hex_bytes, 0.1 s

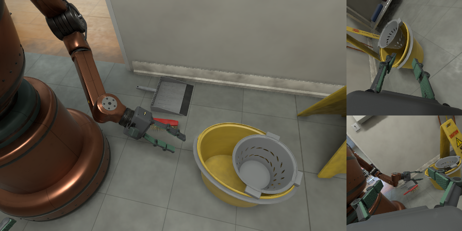R -245 424 33, 43 7 90, 86 29 -43, 138. L -32 692 361, 80 57 -20, -60 75 -29, 57. Camera 1026, -4 82 57, 100 5 0

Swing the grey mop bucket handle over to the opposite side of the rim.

80080080080080080000080F8158808187BB860972
